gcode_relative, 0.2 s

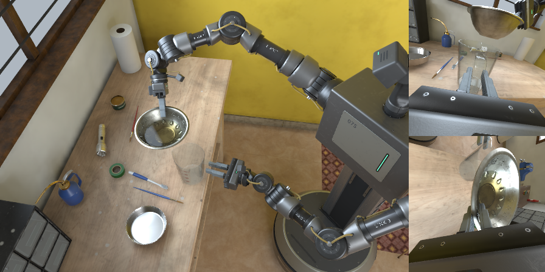R 565 -577 1095, 34 59 -73, 39 62 68, 13. L 522 -326 979, 57 -82 -6, -82 -57 0, 22. Camera 875 263 2104, -30 -52 -80, -83 56 -6

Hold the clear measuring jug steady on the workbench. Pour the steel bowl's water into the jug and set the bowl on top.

T1 G91 G1 X11.3 Y9.3 Z-0.1 A-0.1 B0.0 C1.1 S0.1
T2 G91 G1 X0.0 Y0.0 Z0.0 A0.0 B0.0 C0.0 S0.1
